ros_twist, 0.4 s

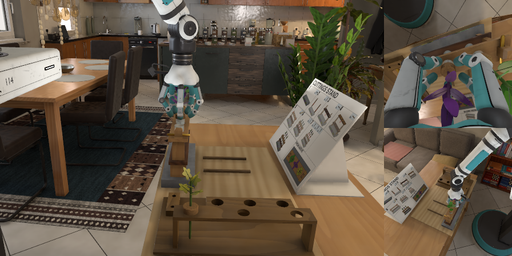R 485 304 195, -2 1 -100, 95 31 -1, 46, tips 0 -32 146, 30 -10 146, 19 25 146, -18 25 146, -30 -10 146. Base. Camera 527 -672 475, -1 95 -32, 100 1 2

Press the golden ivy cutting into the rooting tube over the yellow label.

twist: {linear: {x: -0.001, y: 0.000, z: 0.051}, angular: {x: 0.00, y: 0.00, z: 0.00}}
gripper: {position: 0.078}
thumb: {thumb_x: 0.000, thumb_y: -0.029, thumb_z: 0.000}
index: {index_x: 0.024, index_y: -0.008, index_z: 0.000}
middle: {middle_x: 0.014, middle_y: 0.020, middle_z: 0.000}
ring: {ring_x: -0.014, ring_y: 0.019, ring_z: 0.000}
little: {little_x: -0.024, little_y: -0.008, little_z: 0.000}
cmd_vel: {linear: {x: 0.000, y: 0.000}, angular: {z: 0.000}}
